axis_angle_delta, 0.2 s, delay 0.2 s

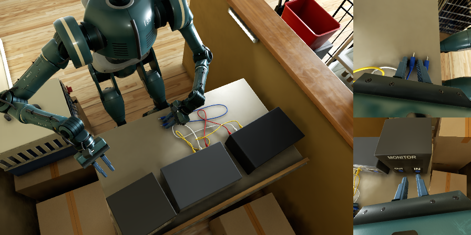R 484 -310 918, 68 18 -71, 25 -97 0, 22. L 353 24 756, -13 -63 -76, -98 20 0, 26. Base. Camera 809 -279 1834, -37 30 -88, 52 85 6

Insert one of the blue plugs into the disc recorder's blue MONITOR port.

right position: 0.0 0.0 0.0
left position: 0.0 0.0 -0.1; rotation: 0.58 0.82 0.04 0.4; gripper: 0.0
base: 0.0 0.0 0.0
